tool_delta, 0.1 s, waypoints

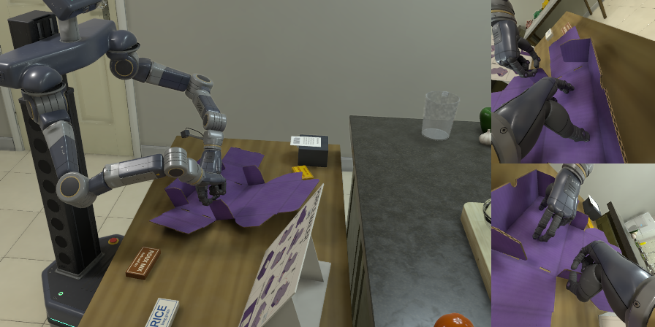R -99 940 1385, 20 98 -6, 60 -8 80, 0, tips 17 35 105, 19 54 108, 7 45 62, -10 43 56, -22 42 51. L -134 993 1543, 2 100 -3, 15 3 99, 96, tips 16 9 123, 24 -102 125, 5 -104 125, -10 -40 66, -21 -39 59. Base. Camera 1008, 0 50 87, 100 0 0

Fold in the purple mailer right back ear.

R499500501500500502512t500491501i498512500m500498505r500499502l500499502 L501504517497501498487t504495501i500501500m499504502r500500499l500500500 B500500500
